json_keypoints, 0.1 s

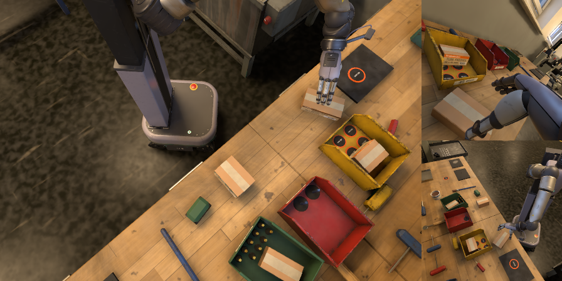R 554 -240 94, 25 -23 -94, -29 -94 15, 81, tips 12 -10 103, 17 89 104, 3 89 106, -10 90 102. Camera 224 -648 772, -2 32 -95, 100 6 0
{"arm": {"points": [523.8, -212.6, 206.7, 569.1, -192.4, 86.4, 539.4, -287.3, 101.3], "thumb": [12.3, -9.9, 103.4], "index": [17.4, 88.8, 104.3], "middle": [2.9, 89.4, 105.7], "ring": [-10.5, 89.9, 102.3]}}

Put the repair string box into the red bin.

{"arm": {"points": [529.8, -217.9, 176.8, 575.0, -197.7, 56.5, 545.4, -292.6, 71.5], "thumb": [12.4, -9.4, 103.8], "index": [17.4, 88.2, 104.8], "middle": [3.0, 89.2, 105.6], "ring": [-10.4, 89.0, 102.3]}}
